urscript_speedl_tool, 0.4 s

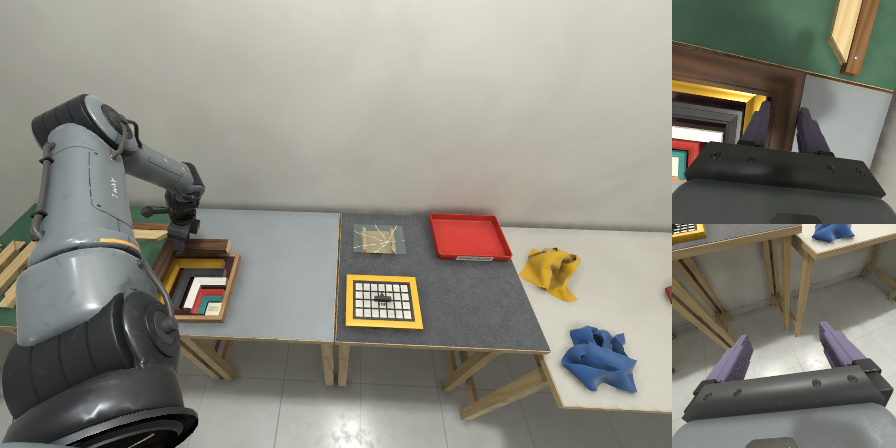R 301 784 -179, 37 52 77, 93 -14 -35, 94. L -493 729 566, -38 93 0, 2 0 100, 39. Base. Head 63 49. Camera 824, 0 75 66, 100 0 0

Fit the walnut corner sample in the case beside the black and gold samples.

speedl(in_tool([0.000, 0.000, 0.000, 0.00, 0.00, 0.00]), a=5) # right
rq_move(0) # right
speedl(in_tool([0.043, -0.014, 0.036, 0.01, -0.01, -0.03]), a=5) # left
rq_move(255) # left
set_base([0.000, 0.000, 0.000])
set_head([0.00, 0.00])
